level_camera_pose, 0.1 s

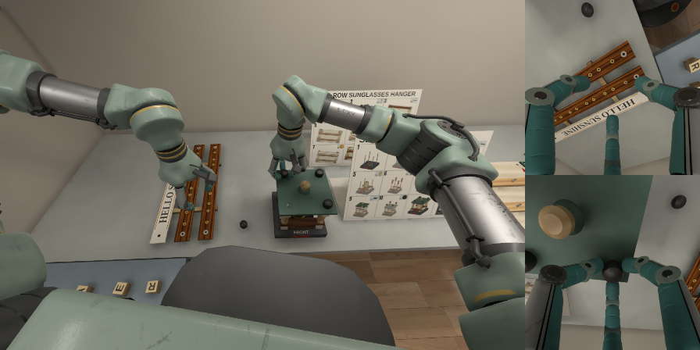R 67 453 383, 0 100 0, -93 0 37, 26, tips 0 -21 146, 19 11 147, -17 10 146. L -185 431 289, 0 100 -1, 5 -1 -100, 62, tips 0 39 147, 34 -19 147, -34 -19 146. Base. Head 8 50. Camera 1429, 0 77 63, 100 0 0
R517613346500600500407500537026t500500500i500500500m500500500 L454608322500600499505499400062t500500500i500500500m500500500 B500500500 E500500

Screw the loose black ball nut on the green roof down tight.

R517613346501600500403501478033t500497500i504502500m497502500 L454608322500600500505500400061m500500501
